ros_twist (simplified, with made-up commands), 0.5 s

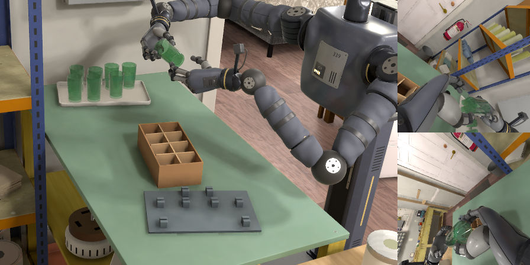R 549 -270 1107, -2 100 -2, 88 0 -48, 46, tips 15 16 124, 23 77 125, 6 77 125, -10 42 56, -22 42 51. L 547 -150 1105, 2 -100 3, -97 -1 26, 55, tips 15 -12 124, 24 -82 125, 6 -82 125, -10 -40 66, -21 -39 60. Base. Camera 1432 1296 1771, -49 -74 -46, -85 51 9

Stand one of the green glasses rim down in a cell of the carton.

right_twist: {linear: {x: 0.001, y: 0.007, z: 0.003}, angular: {x: 0.04, y: 0.04, z: -0.03}}
right_gripper: {position: 0.031}
right_thumb: {thumb_x: 0.000, thumb_y: 0.000, thumb_z: 0.000}
right_index: {index_x: 0.000, index_y: 0.000, index_z: 0.000}
right_middle: {middle_x: 0.000, middle_y: 0.000, middle_z: 0.000}
right_ring: {ring_x: 0.000, ring_y: 0.000, ring_z: 0.000}
right_little: {little_x: 0.000, little_y: 0.000, little_z: 0.000}
left_twist: {linear: {x: -0.003, y: -0.011, z: -0.001}, angular: {x: -0.02, y: 0.00, z: 0.01}}
left_gripper: {position: 0.056}
left_thumb: {thumb_x: 0.000, thumb_y: 0.000, thumb_z: 0.000}
left_index: {index_x: 0.000, index_y: 0.000, index_z: 0.000}
left_middle: {middle_x: 0.000, middle_y: 0.000, middle_z: 0.000}
left_ring: {ring_x: 0.000, ring_y: 0.000, ring_z: 0.000}
left_little: {little_x: 0.000, little_y: 0.000, little_z: 0.000}
cmd_vel: {linear: {x: 0.000, y: 0.000}, angular: {z: 0.000}}
